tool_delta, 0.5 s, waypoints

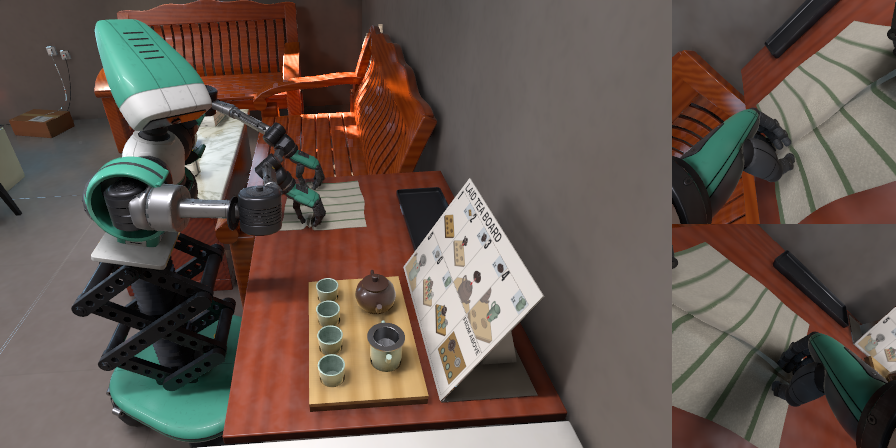R -116 789 1235, -1 100 1, 100 1 3, 21, tips 15 28 124, 21 64 125, 4 64 125, -12 64 122, -28 66 109. L -122 790 1450, 1 100 0, -100 1 -3, 13, tips 16 -33 122, 21 -59 124, 4 -63 124, -12 -61 121, -28 -64 109. Base. Camera 803, -2 55 84, 100 4 0

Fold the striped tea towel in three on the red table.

R500500504500499500479t502527492i499483495m501491497r500492500l501493500 L499499503500500500487t502480494i499513497m500510499r500507500l500507500 B500500500
